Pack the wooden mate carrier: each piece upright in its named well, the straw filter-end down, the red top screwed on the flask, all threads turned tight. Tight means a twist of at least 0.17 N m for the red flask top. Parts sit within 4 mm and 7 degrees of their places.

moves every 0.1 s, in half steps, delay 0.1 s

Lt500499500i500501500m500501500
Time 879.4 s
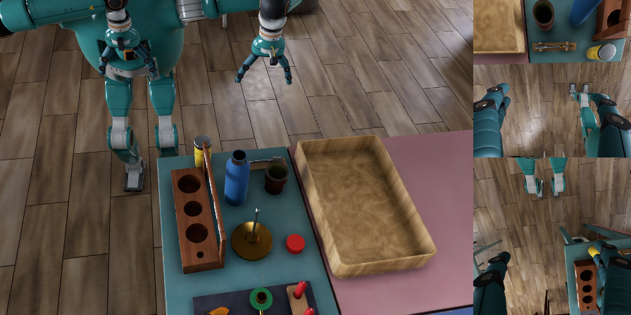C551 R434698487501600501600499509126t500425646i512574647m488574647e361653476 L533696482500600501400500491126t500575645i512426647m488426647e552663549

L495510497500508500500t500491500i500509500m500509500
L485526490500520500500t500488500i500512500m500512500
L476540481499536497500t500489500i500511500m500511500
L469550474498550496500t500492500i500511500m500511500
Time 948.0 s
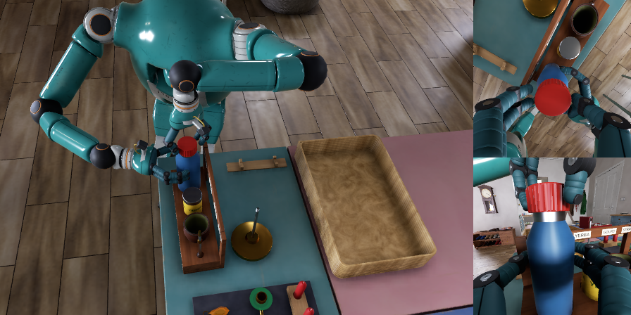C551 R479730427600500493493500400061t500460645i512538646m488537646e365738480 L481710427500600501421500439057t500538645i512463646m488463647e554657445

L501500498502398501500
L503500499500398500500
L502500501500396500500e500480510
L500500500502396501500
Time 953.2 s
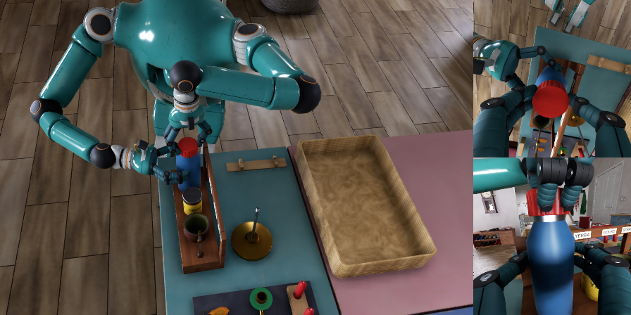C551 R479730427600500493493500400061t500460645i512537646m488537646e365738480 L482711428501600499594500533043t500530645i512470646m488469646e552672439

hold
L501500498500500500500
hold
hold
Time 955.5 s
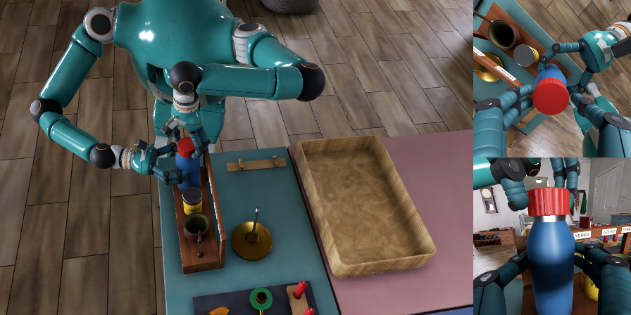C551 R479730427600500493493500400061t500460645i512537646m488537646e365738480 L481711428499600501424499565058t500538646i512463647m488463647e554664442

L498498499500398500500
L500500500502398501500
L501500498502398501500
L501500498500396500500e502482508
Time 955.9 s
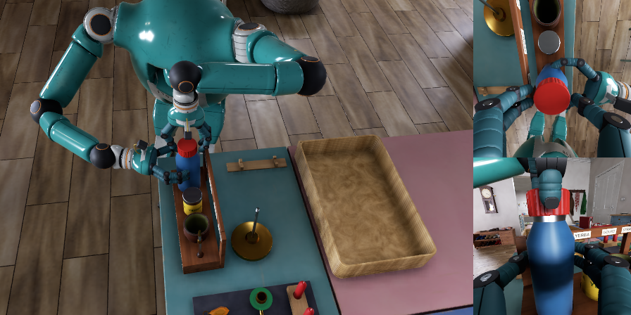C551 R479730427600500493493500400061t500460645i512537646m488537646e365738480 L481711428499600501401499483058t500538646i512463647m488463647e554660444

L500500500500396500500
L500500500500398500500
L501500498502398501500e500484507
L501500498502396501500
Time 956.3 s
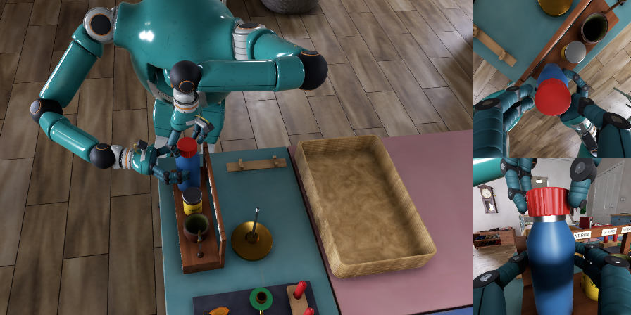C551 R479730427600500493493500400061t500460645i512537646m488537646e365738480 L481711428499600500435499424058t500538646i512463647m488463647e554657445

L502500501500396500500
L502500501500398500500
L500500500502398501500e496478509
L500500500502396501500
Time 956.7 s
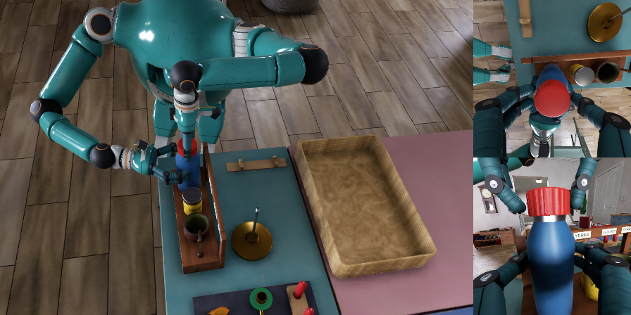C551 R479730427600500493493500400061t500460645i512537646m488537646e365738480 L482711427499600499516499401058t500538646i512463647m488463647e554654447

L499498502502396501500
L502500501503398499500
L502500501501398498500
L499500502500398500500e494482508
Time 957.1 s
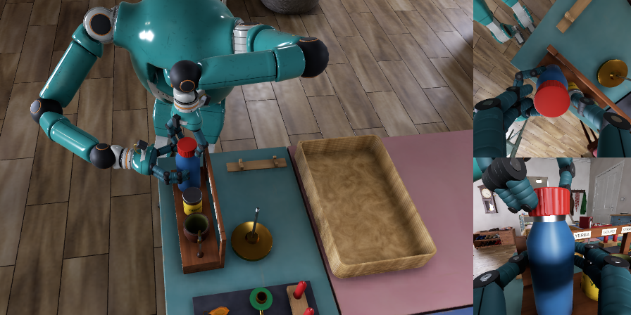C551 R479730427600500493493500400061t500460645i512537646m488537646e365738480 L482711428500600499575500434058t500538646i512463647m488463647e553650448

L499500502500404500500
L502500501500440500500
hold
hold
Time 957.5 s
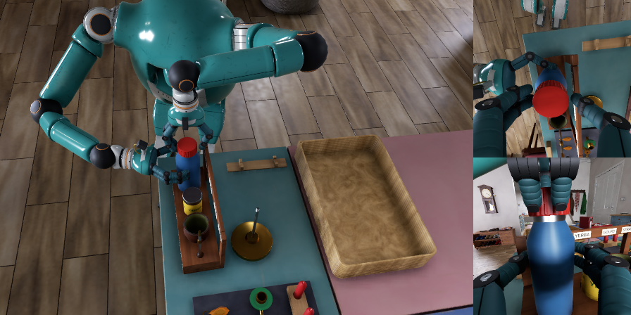C551 R479730427600500493493500400061t500460645i512537646m488537646e365738480 L482711428501600499600499502058t500538646i512463647m488463647e552647450

L500500500500500500500
hold
Lt500496500i500504500m500504500
Lt500488500i500512500m500512500
L498500499500502500500t500488500i500512500m500512500
Lt500496500i500503500m500501500
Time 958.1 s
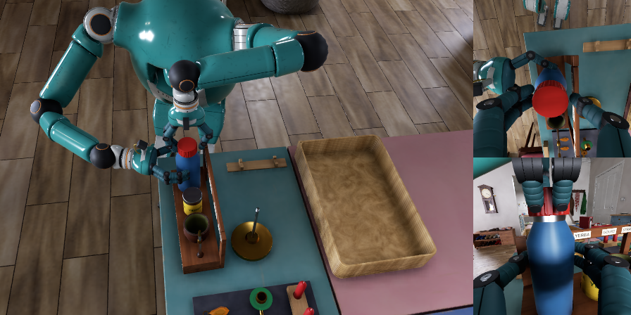C551 R479730427600500493493500400061t500460645i512537646m488537646e365738480 L482711428501600499600499503054t500536646i512464647m488464647e552647450

L500500500500504500500t500495498i500502499m500504499
L502500501500524500500t500486495i500509497m500511497
L500500500500548500500t500477492i500516495m500519495
L500500500500572500500t500479493e502508497
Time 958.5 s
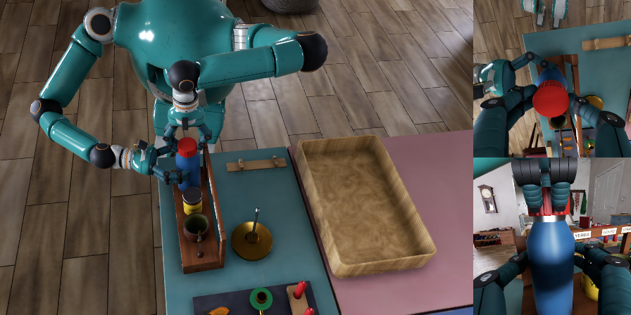C551 R479730427600500493493500400061t500460645i512537646m488537646e365738480 L482711428501600499600499495044t500530645i512470646m488468647e552647449

L500500500498592499500t500476492i500518495m500521494
L498498499498602499500
L498498499500604500500i500518496
L498500499500602500500e505514493
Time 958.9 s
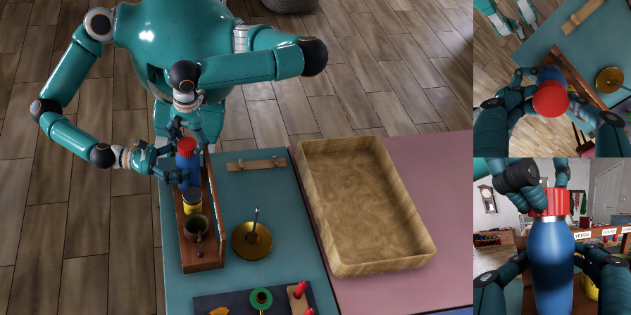C551 R479730427600500493493500400061t500460645i512537646m488537646e365738480 L482712428501600499577499436042t500529645i512471646m488469646e553650448

L500500500498602499500
L499500502497604501500
L497500501500604500500
L499500502500604500500e501512496
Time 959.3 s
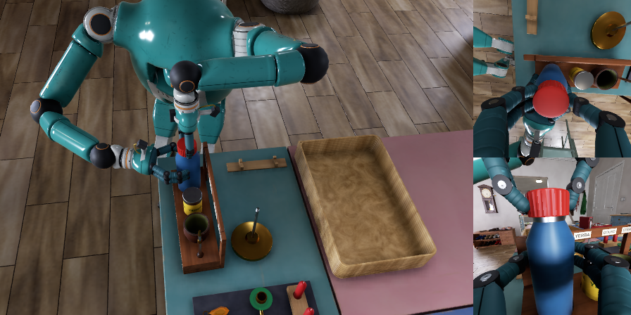C551 R479730427600500493493500400061t500460645i512537646m488537646e365738481 L482712427500600499519499402042t500529645i512471646m488469646e554654446

L499500502500604500500
L499500502498602499500
L499500502498602499500
L498500503499604502500e501510496
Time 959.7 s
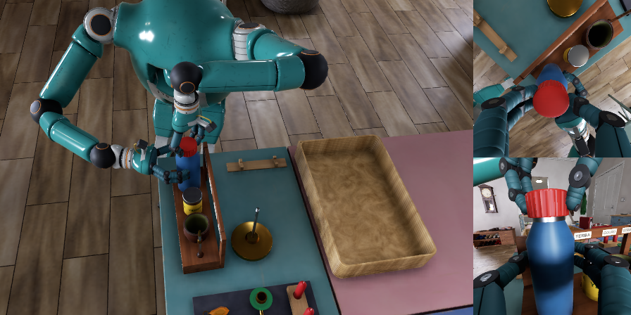C551 R479730427600500493493499400061t500460645i512537646m488537646e365738480 L481712427499600500444499417042t500530645i512471646m488469646e554658445

L498500503499604502500
L501500503500604500500
L501500503500604500500
L501500503500604500500e501512496
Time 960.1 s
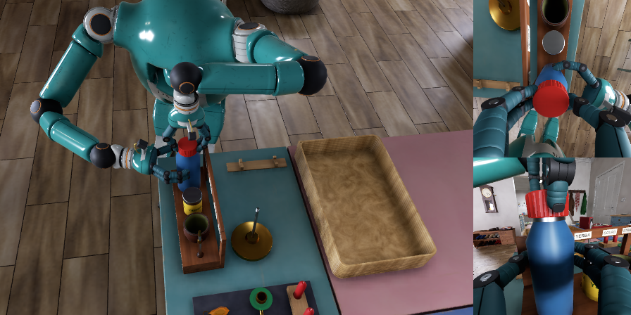C551 R479730427600500493493499400061t500460645i512537646m488537646e365738480 L481712427499600500402499480042t500530645i512471646m488469646e554661443

L499500504500604500500
L499500504500602500500
L501500503499602502500
L501500503499604502500e501514496
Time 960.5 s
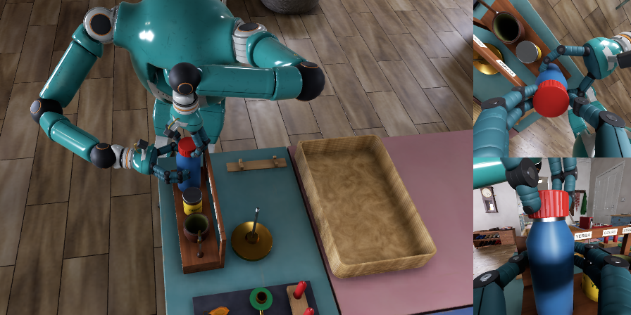C551 R479730427600500493493499400061t500460645i512537646m488537646e365738480 L481712428500600501422499563042t500529645i512471646m488469646e553664442

L502500504500604500500
L503500502500604500500e498512496
L502500501500604500500
L502500501501602498500
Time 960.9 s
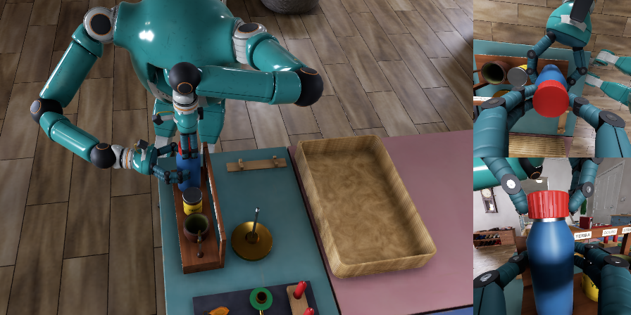C551 R479730427600500493493500400061t500460645i512537646m488537646e365738480 L481712428500600500489500599042t500529645i512471646m488469646e553667441

L502500501501602498500e498510496
L503500499500604500500
L504500501500604500500
L503500499498604499500e499510497
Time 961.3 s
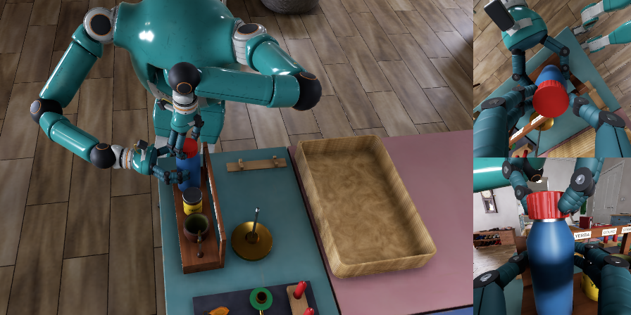C551 R479730427600500493493500400061t500460645i512537646m488537646e365738480 L481712428501600500554499584042t500529645i512471646m488469646e552670440

L503500499498596499500
L502500501501560498500
hold
hold
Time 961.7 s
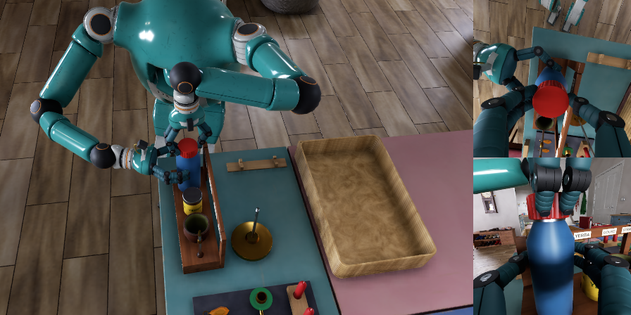C551 R479730427600500493493500400061t500460645i512537646m488537646e365738480 L482712428501600500597499525042t500529645i512471646m488469646e552673439

hold
Lt500488497i500509498m500510498
L500500500500498500500t500501500i500501500m500501500
Lt500502500i500499500m500499500
L500500500500494500500t500503500i500498500m500498500
L500500500500478500500t500503500i500497500m500497500
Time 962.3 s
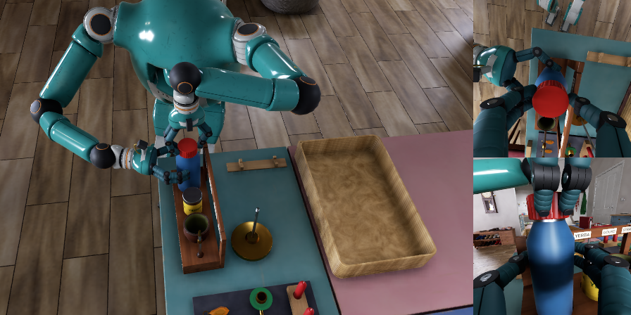C551 R479730427600500493493500400061t500460645i512537646m488537646e365738480 L482712428501600500597499524047t500532645i512469647m488467647e552673439

L500500500500460500500t500505500i500495500m500495500
L500500500501438498500t500505500i500494500m500495500
L500498500501420498500m500498500
L499498502502414501500i500498500m500501500e504486505
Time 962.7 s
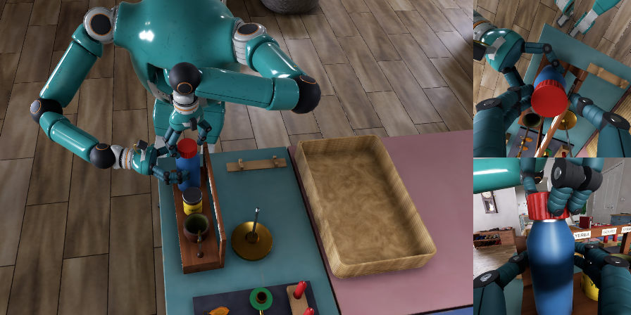C551 R479730427600500493493500400061t500460645i512537646m488537646e365738480 L482712428502600500581499558057t500536645i512463647m488462647e552672439

L499500502502412501500
L500500500500412500500i500501500m500501500
L498500499500412500500e505484506
L499500502500412500500
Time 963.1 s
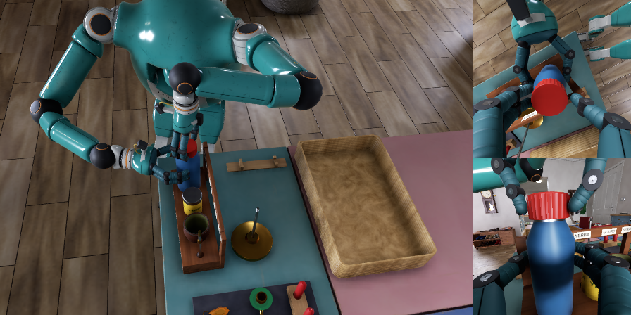C551 R479730427600500493493500400061t500460645i512537646m488537646e365738480 L481712428501600501528499596057t500537645i512463646m488463647e553670440

L499500502500418500500
L500500500500450500500
L500500500500482500500
L500500500
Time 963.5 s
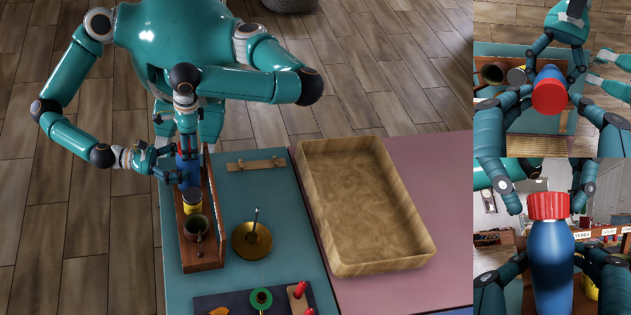C551 R479730427600500493493500400061t500460645i512537646m488537646e365738480 L481712428500600501482499598057t500537645i512463647m488463647e553667441

hold
Lt500496500i500504500m500504500
Lt500488500i500512500m500512500
Li500512500m500512500
L500500500500502500500t500499500i500501500m500499500
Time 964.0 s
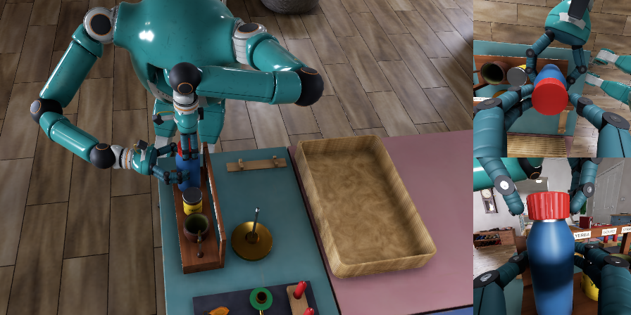C551 R479730427600500493493500400061t500460645i512537646m488537646e365738480 L481712428500600501481499598049t500533645i512466647m488467647e553667441

L500500500500504500500t500494498i500506498m500504498
L500500500500512500500t500484495i500513497m500511497
L499500502500524500500t500478492i500518495m500517495
L499500502500540500500t500479493m500516496
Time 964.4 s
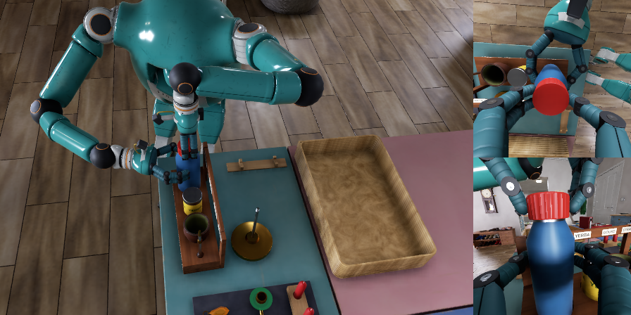C551 R479730427600500493493500400061t500460645i512537646m488537646e365738480 L481712428500600501483499599045t500531645i512468647m488469646e553667441

L500500500500552500500t500478493i500521495m500519496
L500498500500556500500e498502499
L500498500500554500500
L499498502500552500500
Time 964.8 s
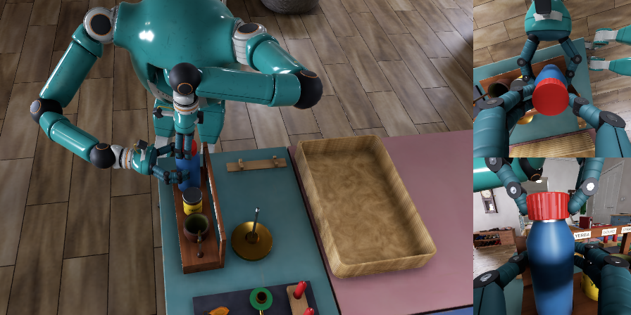C551 R479730427600500493493500400061t500460645i512537646m488537646e365738480 L481712428501600500515499599043t500529644i512468646m488470646e553669440

L501500503500552500500
L502500501500552500500
L500500500500548500500
L500500500500530500500
